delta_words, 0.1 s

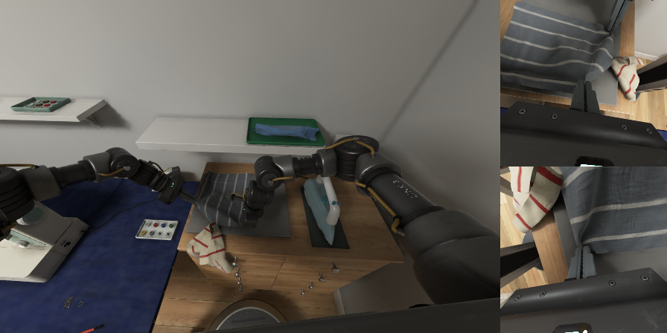R -25 631 313, -27 96 1, 2 0 100, 2. L -234 581 385, 67 74 -4, -7 0 -100, 2. Base. Head -5 45. Camera 1524, 0 71 71, 100 0 0

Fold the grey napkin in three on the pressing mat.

R right 0 open 1 L right 1 up 2 near 1 tipaway 0 open 1 B500500500
